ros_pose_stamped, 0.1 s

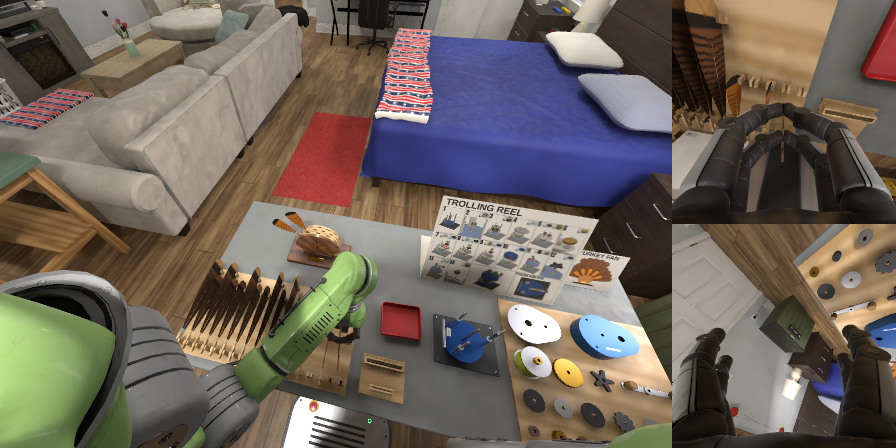R 180 -760 276, 11 -63 -77, 63 64 -44, 126, tips 18 -74 147, 18 74 147, -18 74 147, -18 -74 147. L 290 41 113, -19 6 -98, 14 -99 -8, 0, tips 19 4 145, 18 -7 145, -18 -6 145, -18 5 145. Base. Head 12 52. Camera 105 13 814, 60 13 -79, 21 -98 0
right_pose: {position: {x: 0.1795, y: -0.7601, z: 0.2759}, orientation: {x: 0.300, y: 0.891, z: -0.300, w: 0.164}}
right_gripper: {position: 0.1261}
right_thumb: {thumb_x: 0.0184, thumb_y: -0.0739, thumb_z: 0.1467}
right_index: {index_x: 0.0184, index_y: 0.0737, index_z: 0.1467}
right_middle: {middle_x: -0.0184, middle_y: 0.0737, middle_z: 0.1467}
right_ring: {ring_x: -0.0184, ring_y: -0.0737, ring_z: 0.1467}
left_pose: {position: {x: 0.2904, y: 0.0415, z: 0.1133}, orientation: {x: -0.993, y: -0.072, z: 0.092, w: 0.035}}
left_gripper: {position: 0.0000}
left_thumb: {thumb_x: 0.0186, thumb_y: 0.0042, thumb_z: 0.1451}
left_index: {index_x: 0.0184, index_y: -0.0066, index_z: 0.1452}
left_middle: {middle_x: -0.0184, middle_y: -0.0064, middle_z: 0.1451}
left_ring: {ring_x: -0.0184, ring_y: 0.0045, ring_z: 0.1454}
base: {forward: 0.0000, left: 0.0000, turn_left: 0.000}
head: {pan: 0.208, tilt: 0.906}

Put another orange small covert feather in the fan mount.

right_pose: {position: {x: 0.1794, y: -0.7598, z: 0.2762}, orientation: {x: 0.300, y: 0.891, z: -0.300, w: 0.164}}
right_thumb: {thumb_x: 0.0184, thumb_y: -0.0738, thumb_z: 0.1467}
right_index: {index_x: 0.0184, index_y: 0.0736, index_z: 0.1467}
right_middle: {middle_x: -0.0184, middle_y: 0.0736, middle_z: 0.1467}
right_ring: {ring_x: -0.0184, ring_y: -0.0736, ring_z: 0.1467}
left_pose: {position: {x: 0.3111, y: 0.0584, z: 0.1299}, orientation: {x: -0.989, y: -0.129, z: 0.036, w: 0.060}}
left_thumb: {thumb_x: 0.0186, thumb_y: -0.0258, thumb_z: 0.1229}
left_index: {index_x: 0.0184, index_y: 0.0362, index_z: 0.1097}
left_middle: {middle_x: -0.0184, middle_y: 0.0362, middle_z: 0.1096}
left_ring: {ring_x: -0.0184, ring_y: -0.0377, ring_z: 0.1088}
base: {forward: 0.0000, left: -0.0001, turn_left: 0.000}
head: {pan: 0.207, tilt: 0.906}
